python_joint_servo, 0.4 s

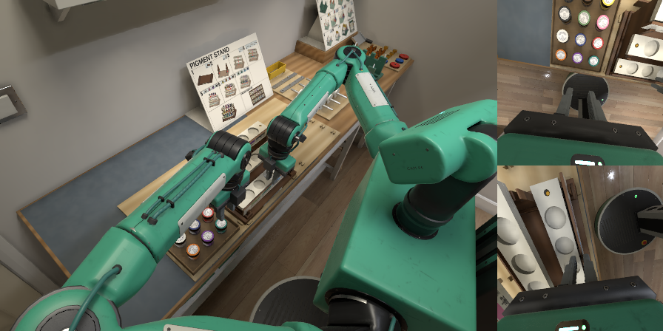R joints 107 52 -107 137 -87 80 8, 392 -195 100, 1 0 -100, -97 25 -1, 14. L joints 116 29 -96 122 113 -84 79, 417 59 218, 0 0 -100, -19 -98 0, 30. Torso joints 542. Camera 217 407 832, 27 -62 -74, -87 -48 8
right.servo_j([1.864, 0.912, -1.866, 2.395, -1.511, 1.397, 0.134])
right.gripper.move(0.014)
left.servo_j([2.024, 0.512, -1.677, 2.122, 1.967, -1.473, 1.374])
left.gripper.move(0.030)
torso.move(0.542)

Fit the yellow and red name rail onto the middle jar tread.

right.servo_j([1.972, 0.901, -1.827, 2.307, -1.407, 1.484, 0.515])
right.gripper.move(0.026)
left.servo_j([2.022, 0.512, -1.678, 2.123, 1.965, -1.472, 1.374])
torso.move(0.543)
